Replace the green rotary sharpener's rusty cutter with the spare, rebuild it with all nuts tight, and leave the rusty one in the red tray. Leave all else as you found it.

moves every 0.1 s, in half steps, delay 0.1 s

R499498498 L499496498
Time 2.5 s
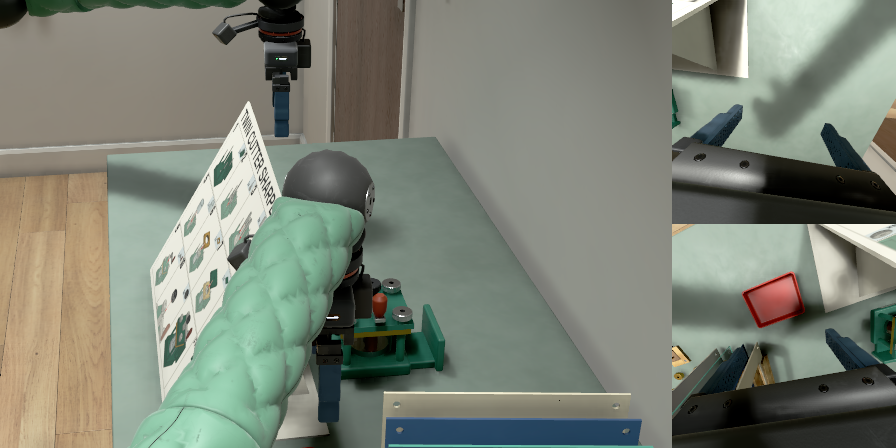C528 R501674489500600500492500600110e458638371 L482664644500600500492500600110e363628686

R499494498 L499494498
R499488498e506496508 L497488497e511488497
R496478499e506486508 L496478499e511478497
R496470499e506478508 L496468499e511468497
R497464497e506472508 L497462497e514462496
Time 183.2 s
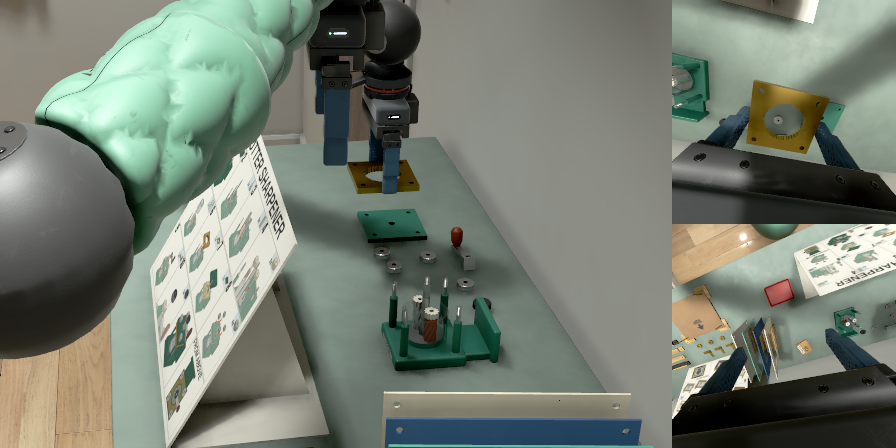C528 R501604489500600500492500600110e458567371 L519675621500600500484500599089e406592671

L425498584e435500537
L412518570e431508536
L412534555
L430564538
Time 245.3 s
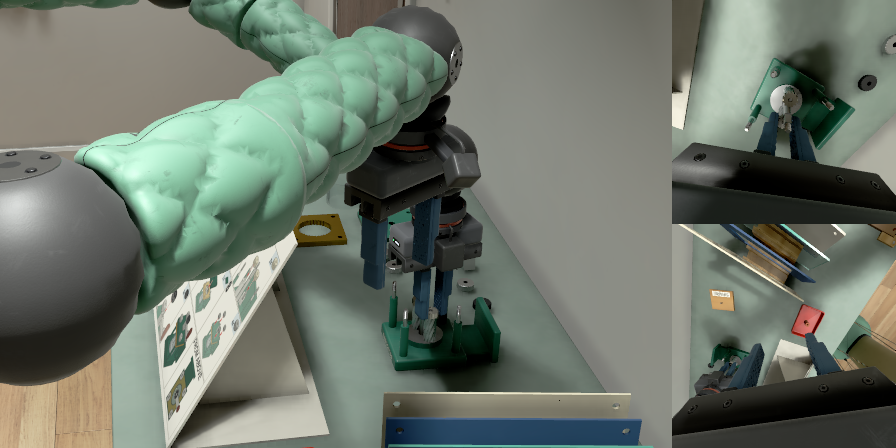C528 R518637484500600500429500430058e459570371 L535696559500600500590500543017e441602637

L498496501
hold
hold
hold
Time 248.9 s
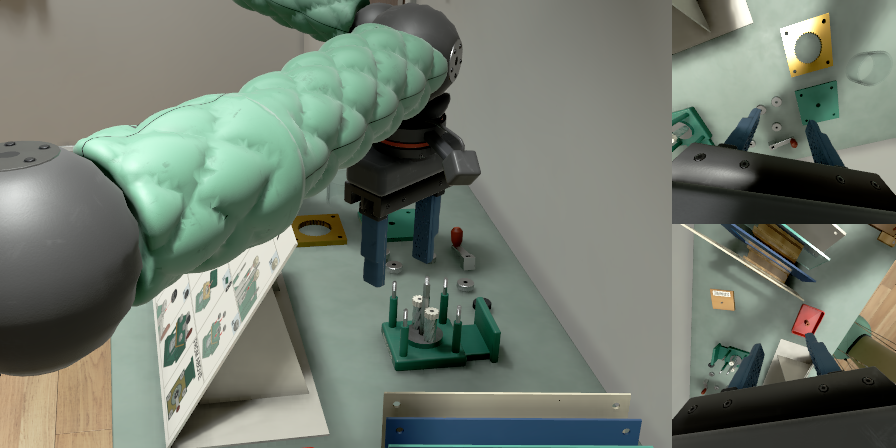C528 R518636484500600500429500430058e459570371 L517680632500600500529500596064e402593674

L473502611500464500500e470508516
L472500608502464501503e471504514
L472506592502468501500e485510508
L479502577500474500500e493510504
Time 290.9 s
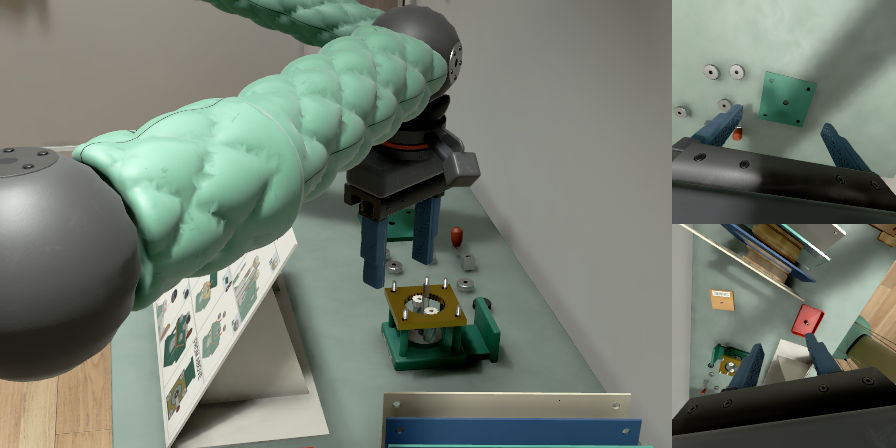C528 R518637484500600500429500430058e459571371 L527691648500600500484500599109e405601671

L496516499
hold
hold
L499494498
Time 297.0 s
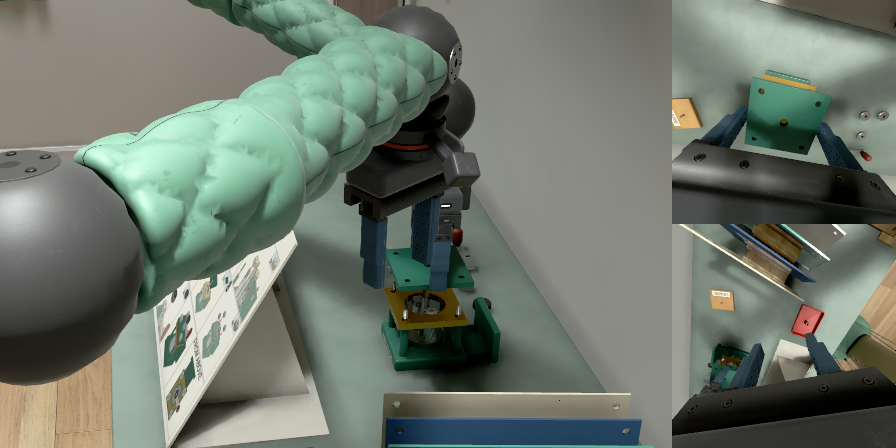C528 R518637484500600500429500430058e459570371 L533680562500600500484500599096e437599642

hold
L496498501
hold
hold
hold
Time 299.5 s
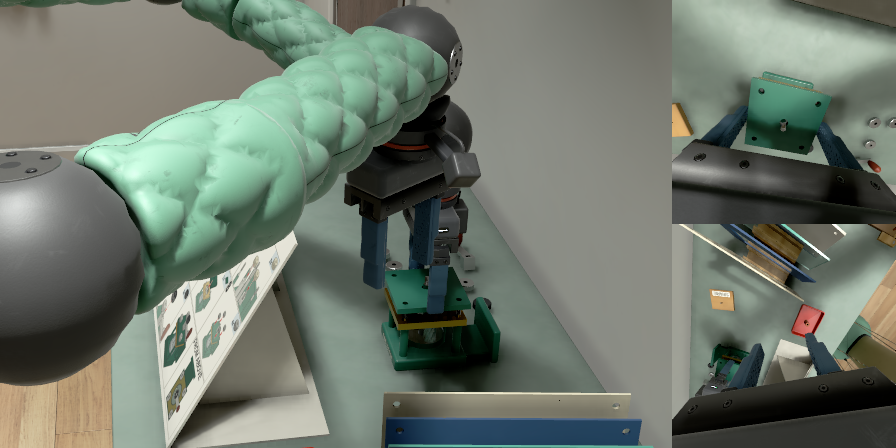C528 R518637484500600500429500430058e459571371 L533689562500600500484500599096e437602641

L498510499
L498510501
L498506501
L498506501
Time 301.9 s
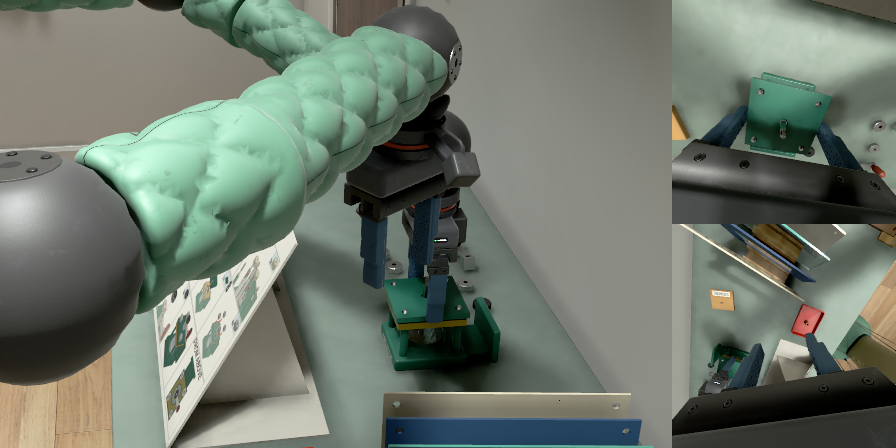C528 R518637484500600500429500430058e459570371 L533692562500600500484500599096e437604641

hold
hold
L496496501
hold
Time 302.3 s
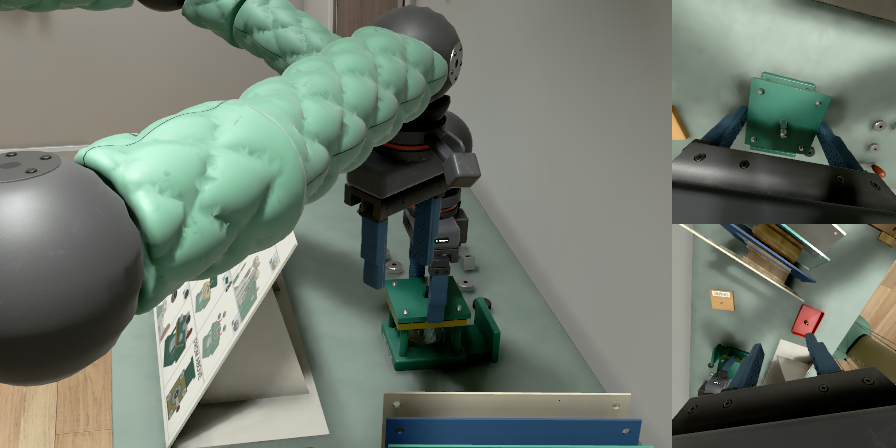C528 R518637484500600500429500430058e459571371 L533692562500600500484500599096e438604641

hold
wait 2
L498500499
L498502499
L498504501
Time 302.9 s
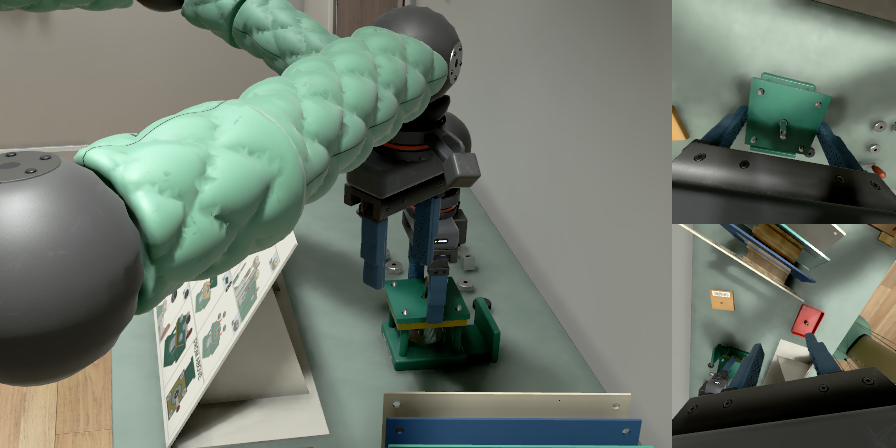C528 R518637484500600500429500430058e459571371 L533693562500600500484500599096e437605641

hold
L498496499
hold
hold
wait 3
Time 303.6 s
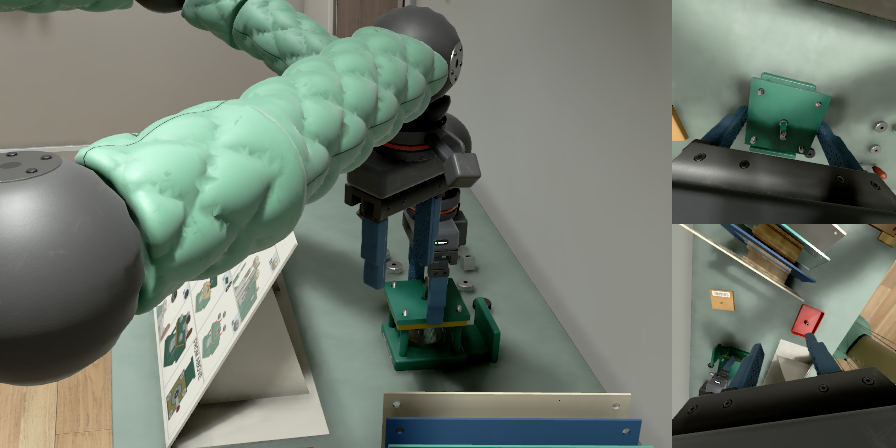C528 R518637484500600500429500430058e459571372 L533693562500600500484500599096e437605641

L496496499500500500514
hold
L498496501
hold
hold
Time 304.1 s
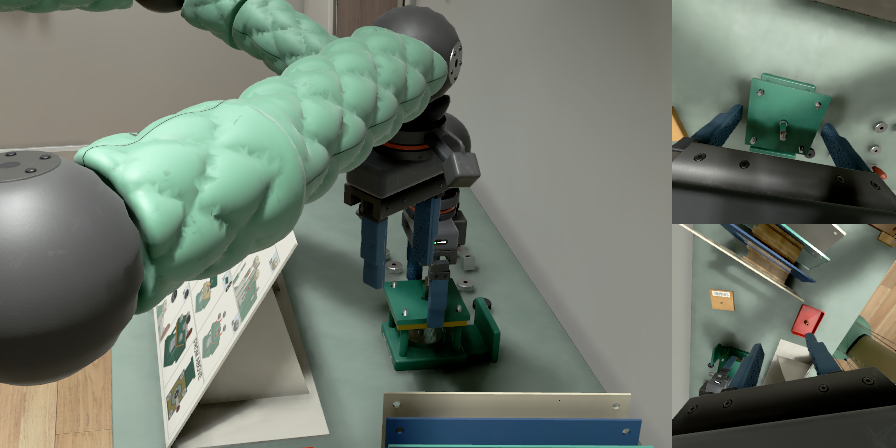C528 R518637484500600500429500430058e459571371 L533693562500600500484500599110e437605641

hold
L499480498
L498458499500500500496
L498432512
L500422529500498500482
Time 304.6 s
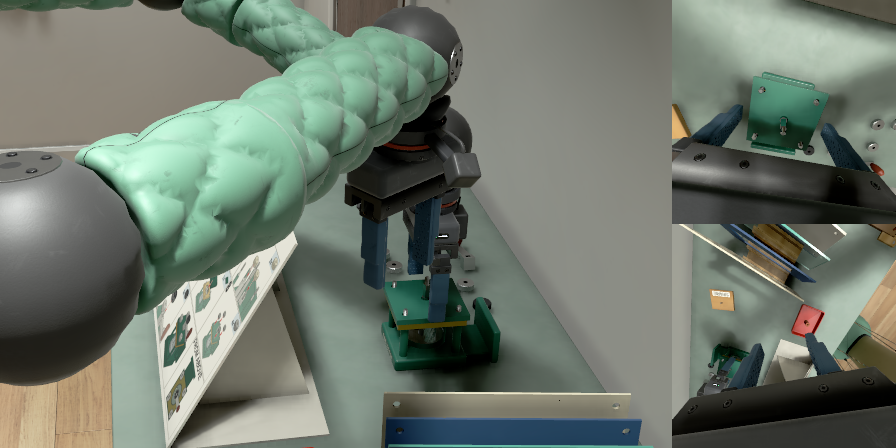C528 R518637484500600500429500430058e459571371 L533690563500600500484500599110e437604642

L503446559500494500500e492480514
L507484588500492500486e484494520
L511510603500490500500e479508523
L508520605500490500486e482520518
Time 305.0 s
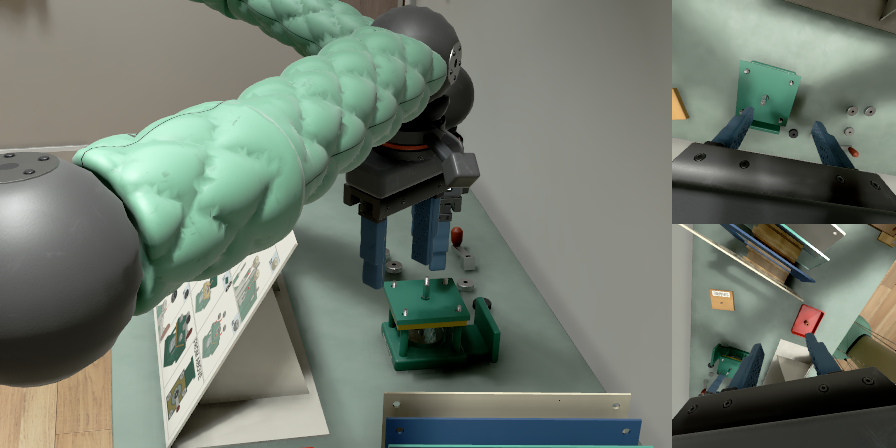C528 R518637484500600500429500430058e459571372 L534679574500600500480500598078e433598648

L508524605502490501500e480520517
L509522603500492500488e486516512
L508522598500492500500
L509518595501492498492
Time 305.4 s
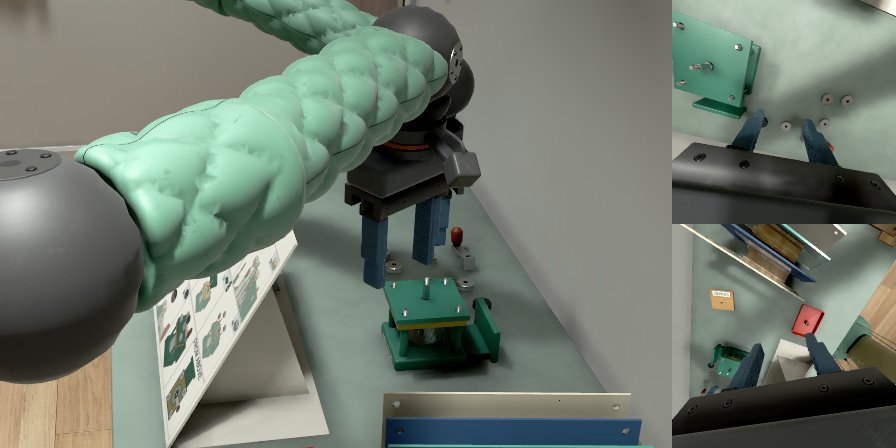C528 R518637484500600500429500430058e459571371 L536685595500600500474500597052e426600654

L506516579502494499500
L504514564502494501493
L505514552500494500500e507514490
L505516545500496500496e512512487
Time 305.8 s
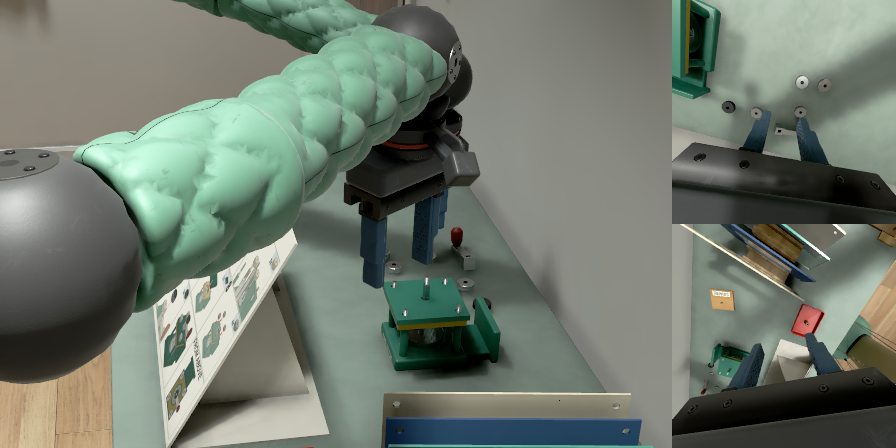C528 R518637484500600500429500430058e459571371 L538689613500600500469500595037e422603658

L502524540501496498500
L502532530
L499532518
L499526504
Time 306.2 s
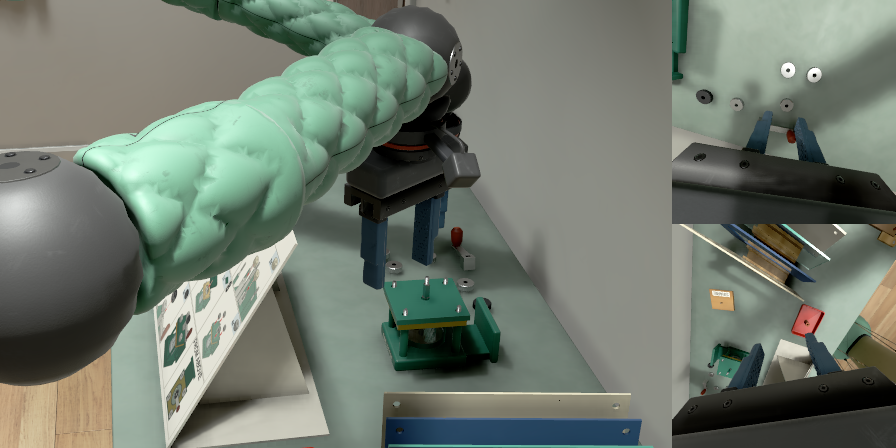C528 R518637484500600500429500430058e459571371 L539695622500600500466501594033e421604658

L499514498
L499502498
hold
hold
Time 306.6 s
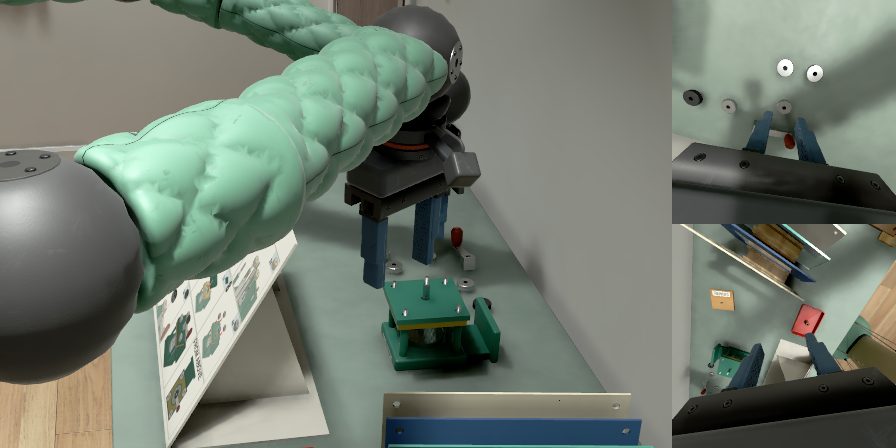C528 R518637484500600500429500430058e459571371 L539699622500600500466501594033e421607658

hold
hold
L497496497
L497494495
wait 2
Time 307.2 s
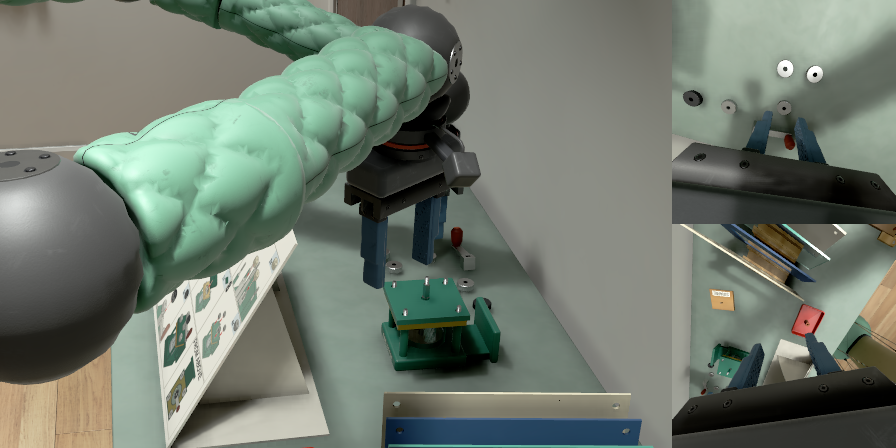C528 R518637484500600500429500430058e459571371 L539699622500600500467500594033e421607658

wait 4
L496514499
L496532499
L496544499
L498542499e528524471
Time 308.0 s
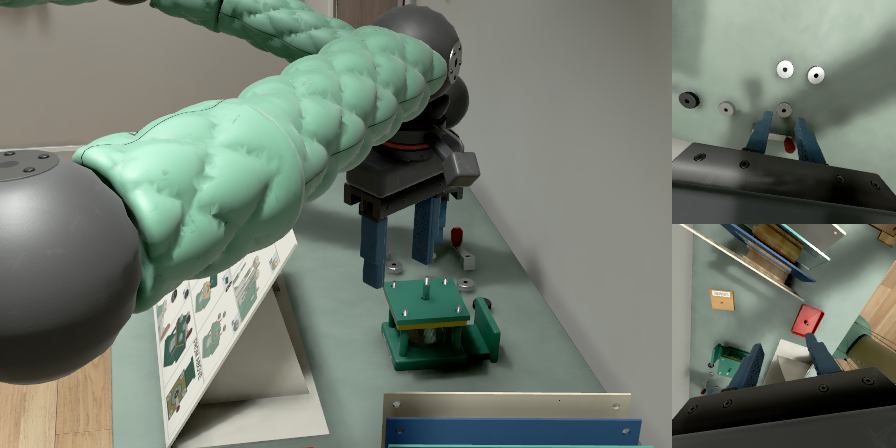C528 R518637484500600500429500430058e459571371 L539702622500600500467500594033e422608657

L498534499e523520473
L496524499e522522475
Le516520480
hold
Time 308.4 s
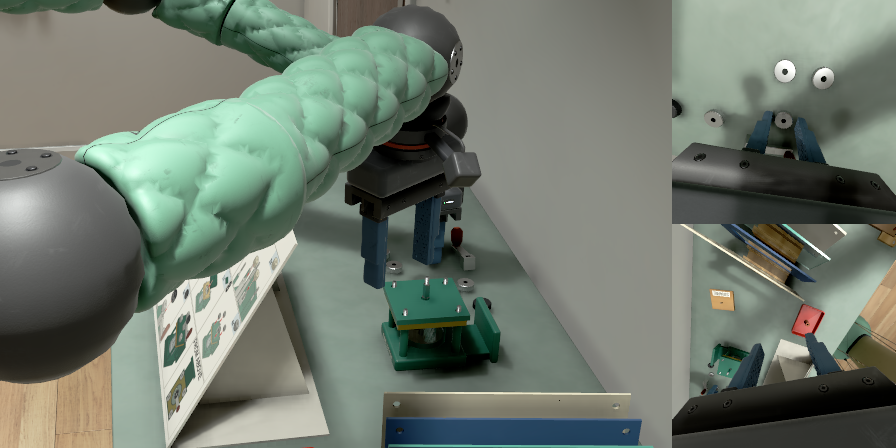C528 R518637484500600500429500430058e459571371 L539710622500600500467500594033e423611656

hold
L499496498502500501485
hold
hold
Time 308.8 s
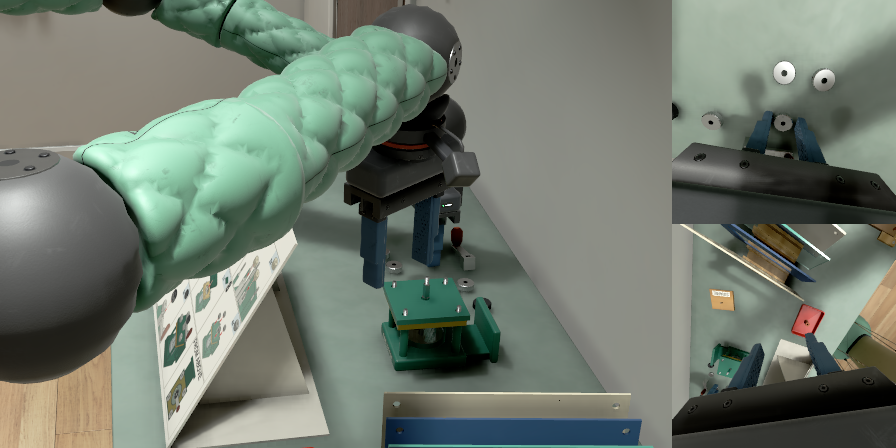C528 R518637484500600500429500430058e459571371 L539711622500600500467500594033e423611655

hold
hold
L498496499500500500492
hold
hold
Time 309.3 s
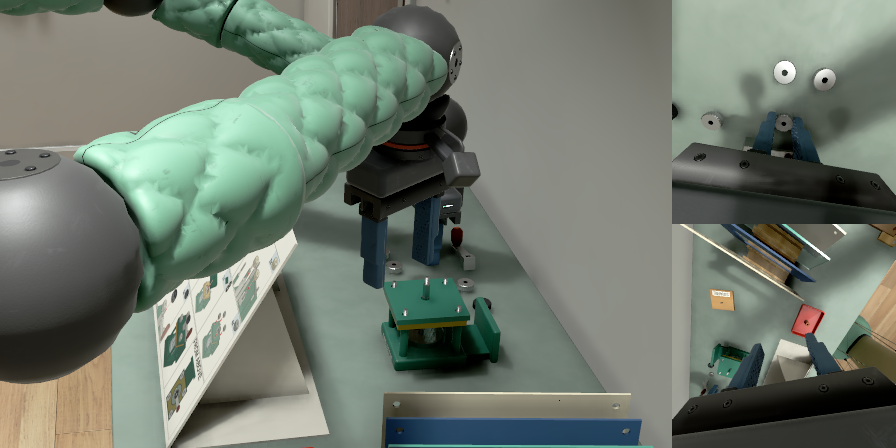C528 R518637484500600500429500430058e459571371 L539711622500600500467500594023e423611655

hold
L497478495500498500500
L497458489500494500500
L492436470500484500500
L486428448500470500500
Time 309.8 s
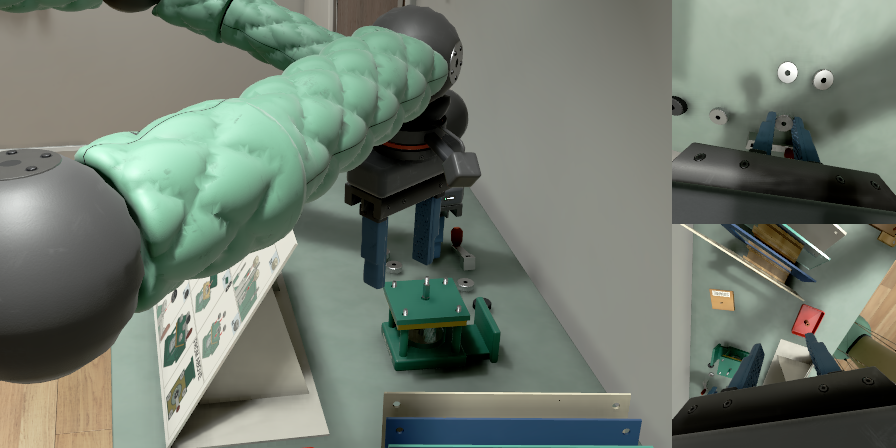C528 R518637484500600500429500430058e459571371 L539706621500600500464500593023e423610656

L484430422500456500500
L480444406500448500500e528488477
L480454400500444500500e531488474
L480454398500440500500e531490472
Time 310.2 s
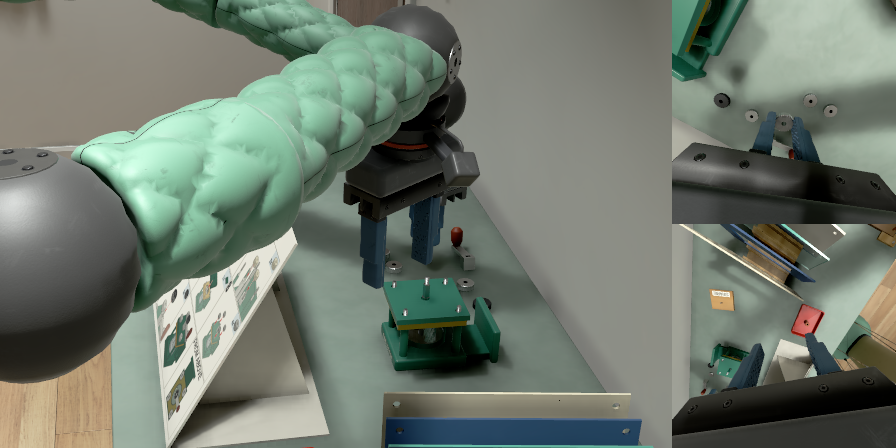C528 R518637484500600500429500430058e459571371 L536694605500600500437500577023e423605657

L479458398499440502500e535496467
L480454398498442499500e538496463
L479454398500442500500e536496463
L478456399500442500500e539498460
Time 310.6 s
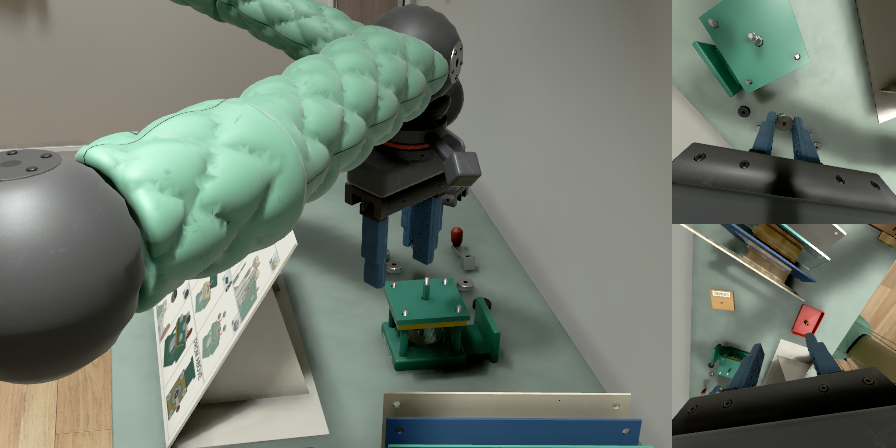C528 R518637484500600500429500430058e459571372 L532685585500600500411500545023e427601653

L479456396500440500500e543498454
L480458398500442500500e541500454
L480470400498442499500e542502452
L480488406498444499500e540512451
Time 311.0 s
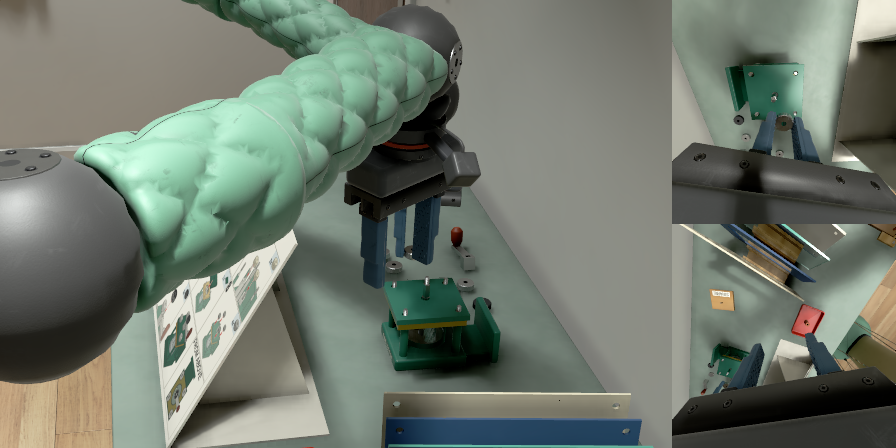C528 R518637484500600500429500430058e459570372 L529678567500600501400500509023e433599647

L486522435500462500500e532526457
L490546464500480500500e522532467
L495550490
L498534499
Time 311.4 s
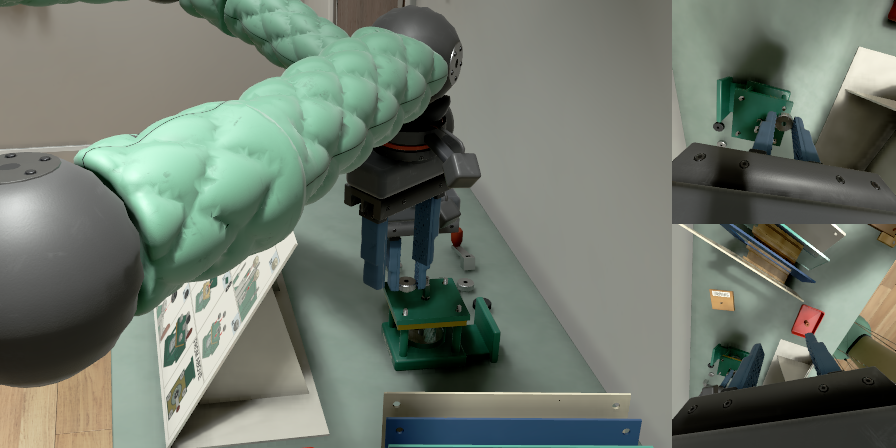C528 R518637484500600500429500430058e459571372 L526683552500600500402500481023e438602641

L498516501
hold
L498496499500498500500
hold
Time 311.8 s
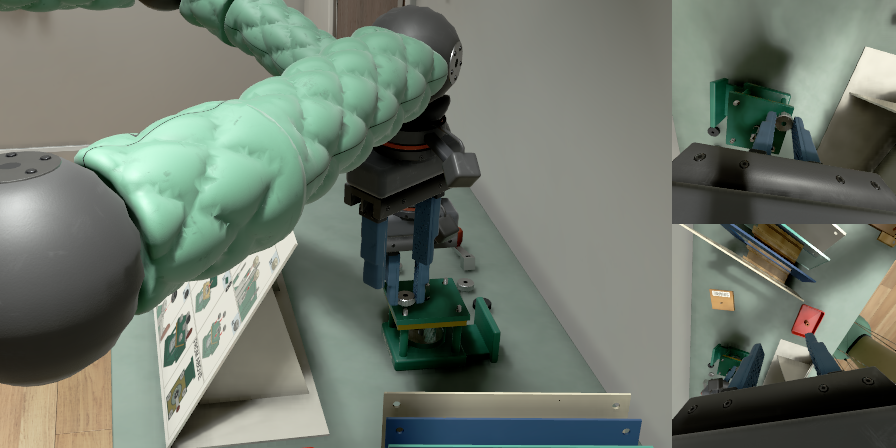C528 R518637484500600500429500430058e459571371 L526687552500600500402500481023e438604641

hold
hold
hold
L498496501
hold
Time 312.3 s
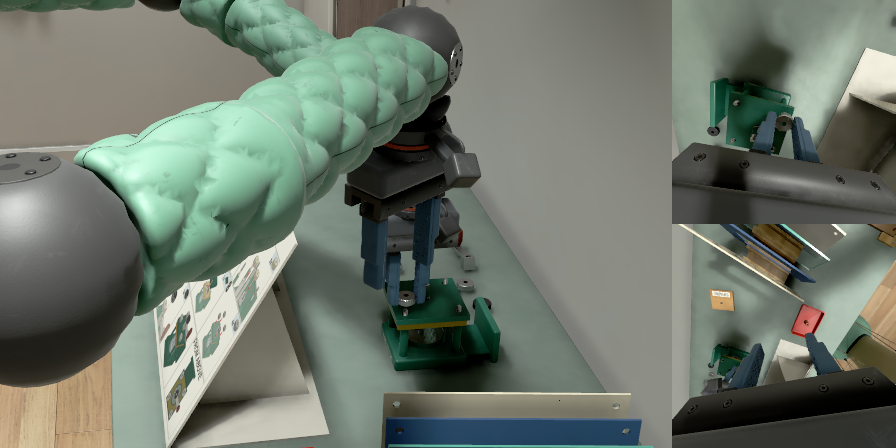C528 R518637484500600500429500430058e459571371 L526687552500600500402500480023e438604641

L498498501
hold
hold
hold
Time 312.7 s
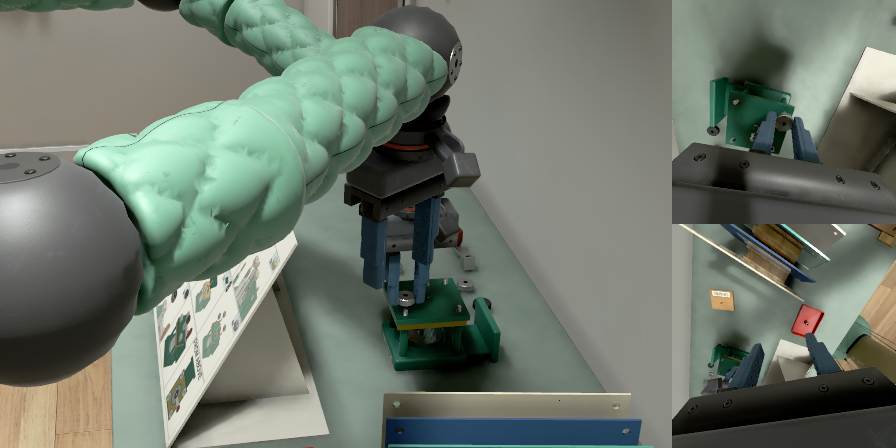C528 R518637484500600500429500430058e459571371 L526687553500600500402500480023e438604641

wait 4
L498502499
L498506499
L496508499
L496506499
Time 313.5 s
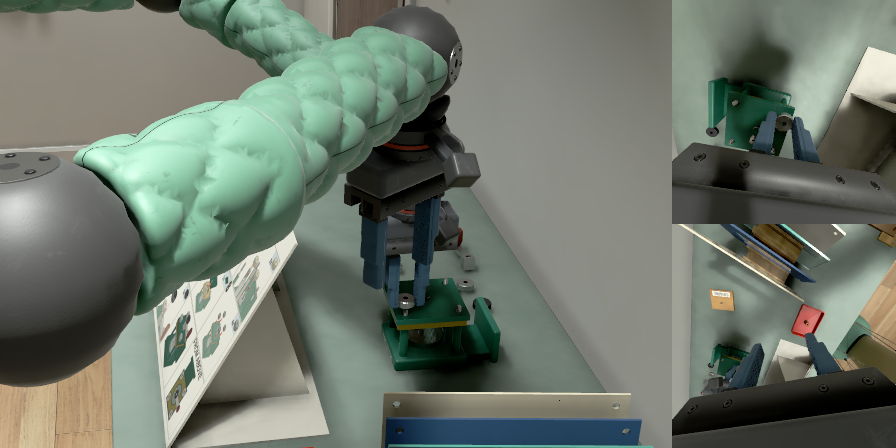C528 R518637484500600500429500430058e459571371 L526688553500600500402500480023e438605641

L498506499
L498506499
L498496499
hold
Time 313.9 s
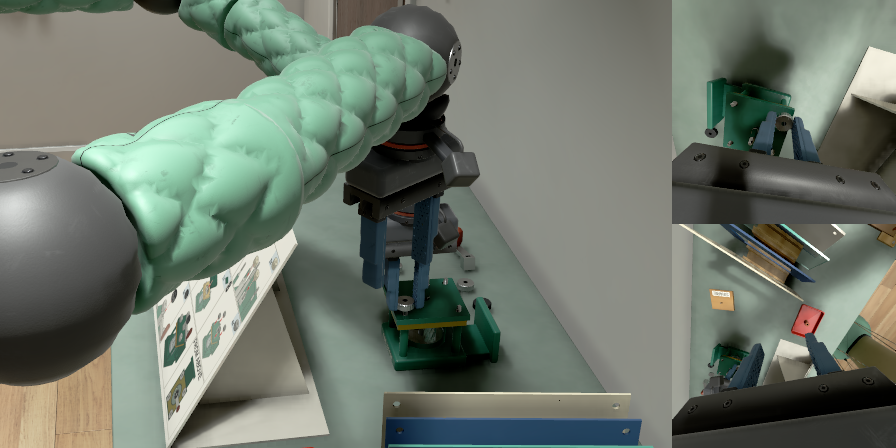C528 R518637484500600500429500430058e459571372 L526689553500600500402500480023e438605640

hold
hold
hold
hold
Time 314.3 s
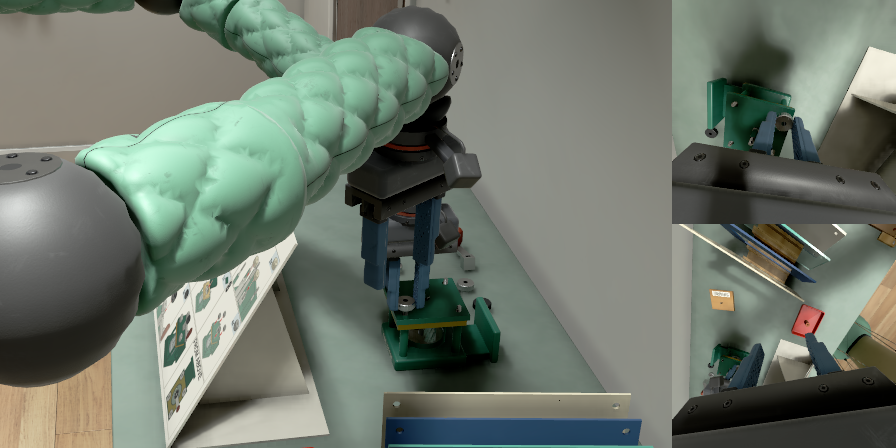C528 R518637484500600500429500430058e459571372 L526689553500600500402500480023e438606640

L500498500
hold
L499498502
hold
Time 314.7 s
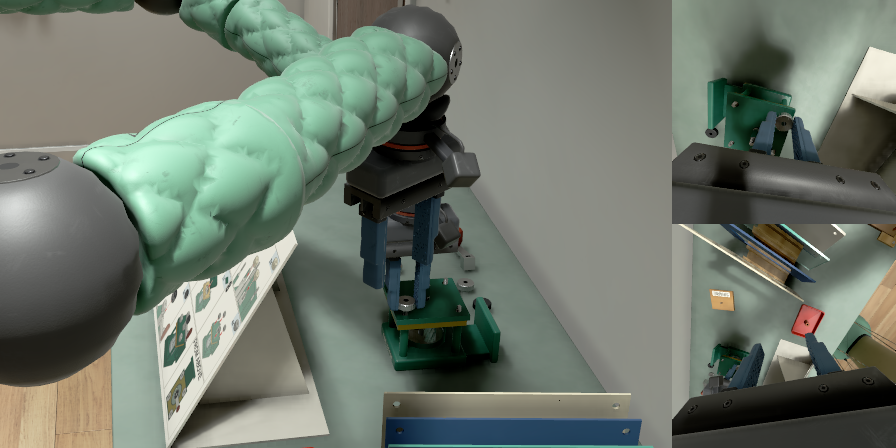C528 R518637484500600500429500430058e459571371 L526689553500600500402500480023e438606640

L495498503
L494498500
L494498498
L495498496
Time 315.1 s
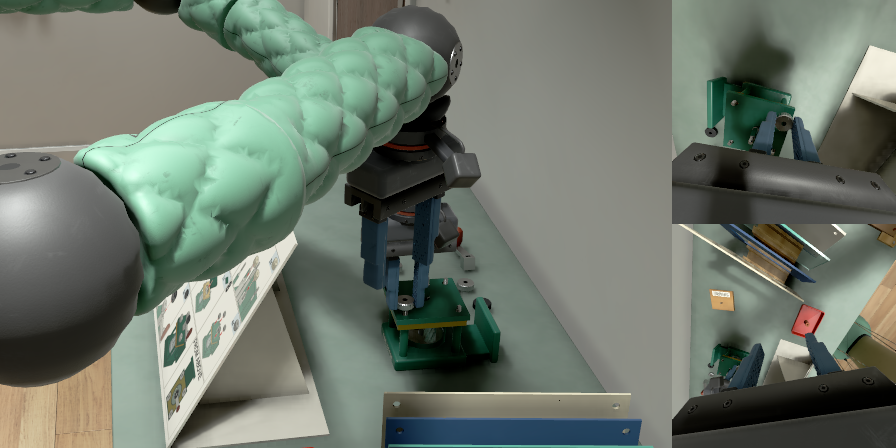C528 R518637484500600500429500430058e459571372 L526689553500600500402500480023e437606641

L497498495
hold
L501498496
L502498499
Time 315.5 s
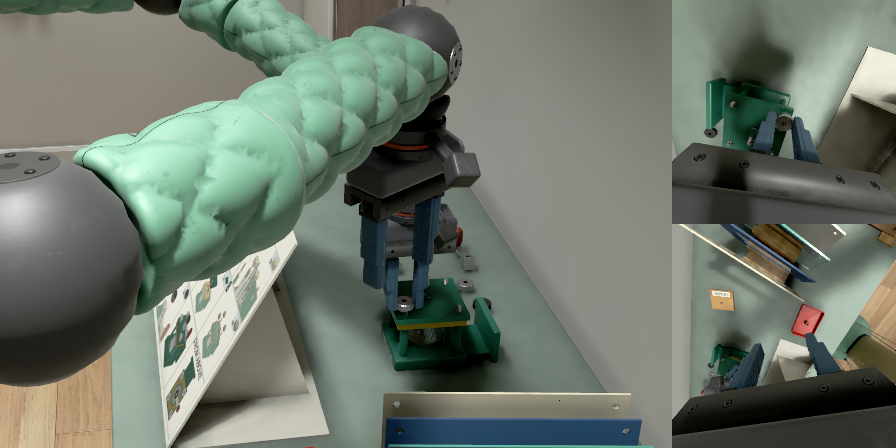C528 R518637484500600500429500430058e459571372 L526689552500600500402500480023e438606640

L502498501
L499498502
L497498503
L495498503
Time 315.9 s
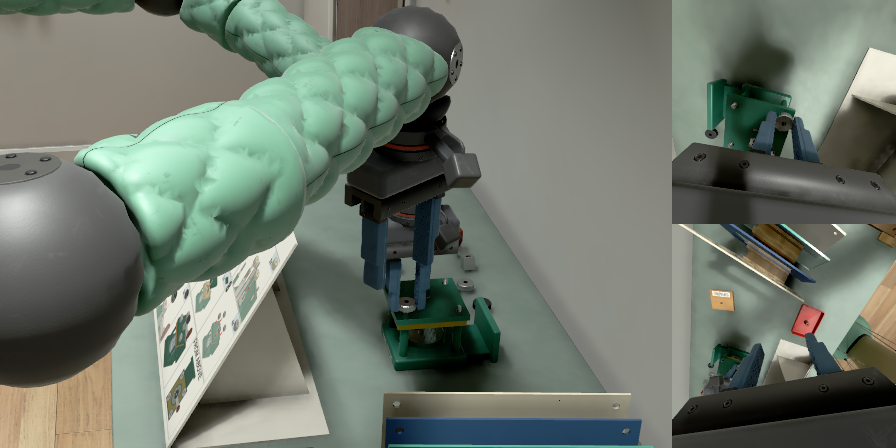C528 R518637484500600500429500430058e459571372 L526689552500600500402500480023e438606640

hold
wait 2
L496502501
L496504501
L497506503
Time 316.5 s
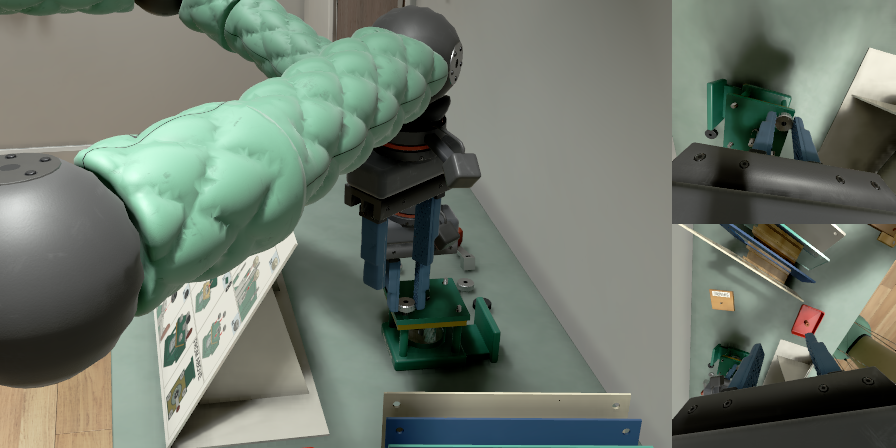C528 R518637484500600500429500430058e459571371 L526689552500600500402500480023e438606640

L497504503
L498496501500500500500
hold
hold
hold
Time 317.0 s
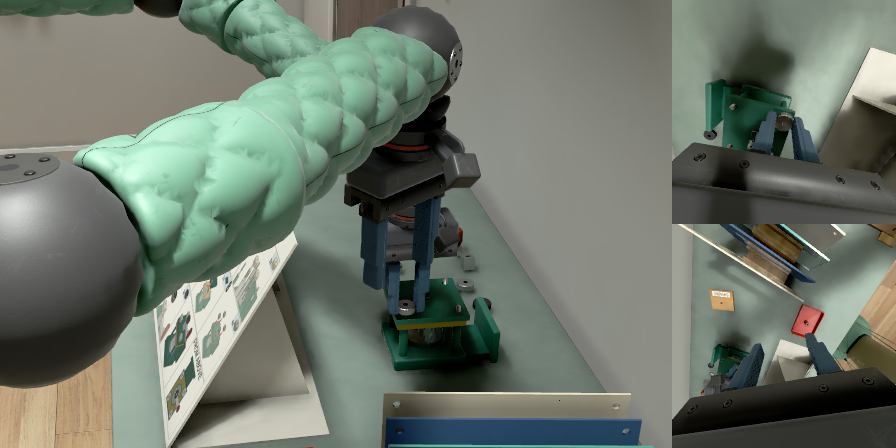C528 R518637484500600500429500430058e459571371 L526690552500600500402500480023e438607640

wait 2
L497498503502546501504
L497498503502592501500e510500486
L497498503500614500500
L497498503500616500500e510500486
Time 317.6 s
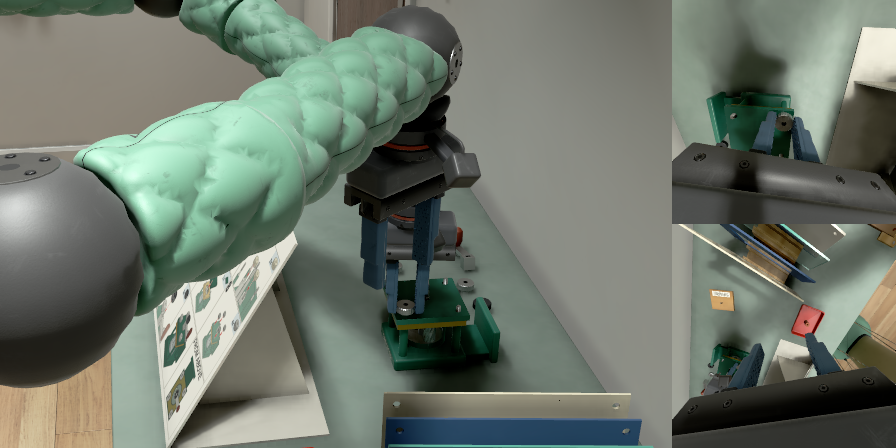C528 R518637484500600500429500430058e459571371 L526690552500600500400500510023e438606640

L497498503502616501500
L497498503502616501500e510496486
L497498503500614500500
L497498503500616500500e510500486
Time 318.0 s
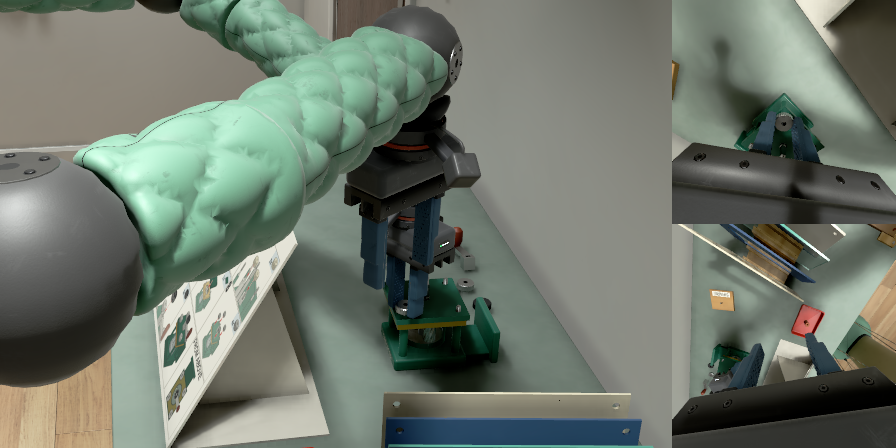C528 R518637484500600500429500430058e459571371 L526690552500600500439500579023e438604640

L497498503500614500500
L497498503502618501500e510496486
L497498503501616498500
L497498503501618498500e510496488
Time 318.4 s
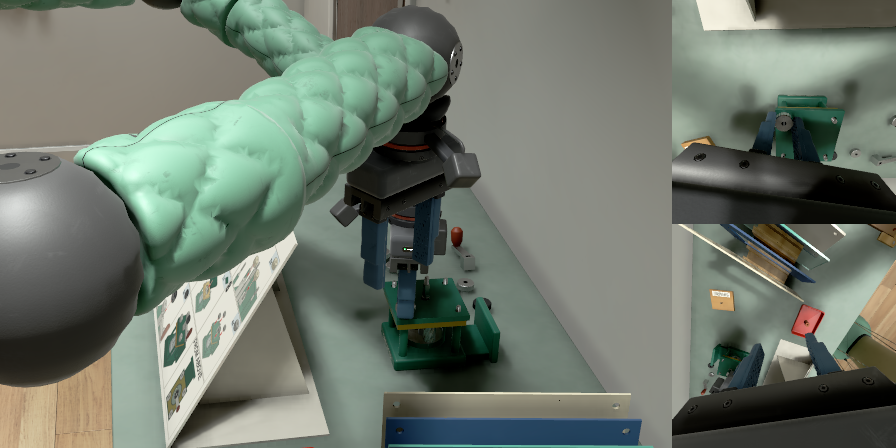C528 R518637484500600500429500430058e459571371 L526690552500600500505500600023e439603640

L497498503502616501500
L497498503502616501500
L497498503502616501500e511502484
L497498503501614498500
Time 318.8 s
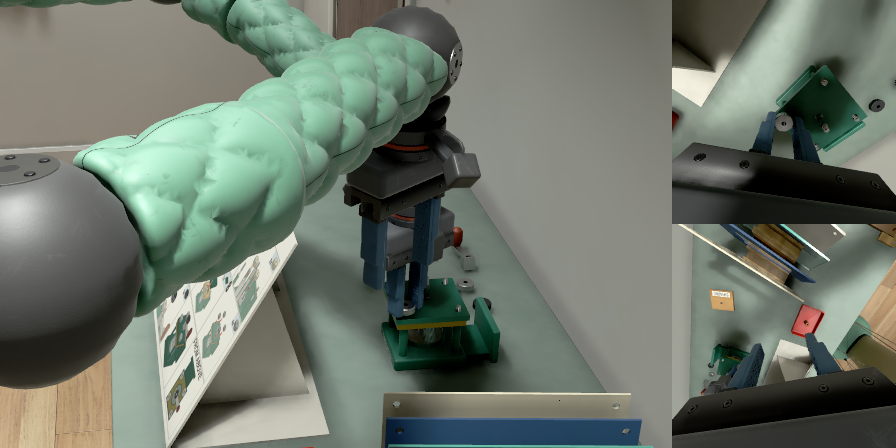C528 R518637484500600500429500430058e459571371 L526690552500600500577500564023e439602640

L497498503501614498500e510500486
L497498503502616501500
L497498503502618501500e513498483
L498498501502616499500
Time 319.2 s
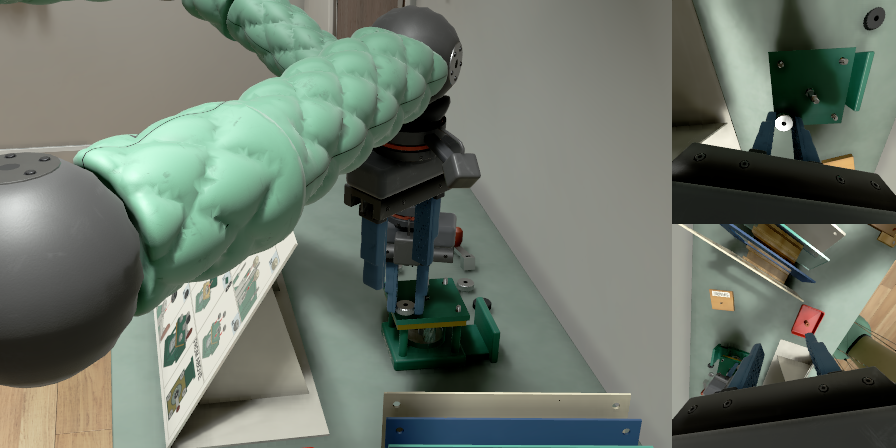C528 R518637484500600500429500430058e459571371 L526690552500600499598500478023e439600640

L497498503502616499500
L497498503500614500500e511506484
L497498503500614500500
L497498503500612500510e511504484
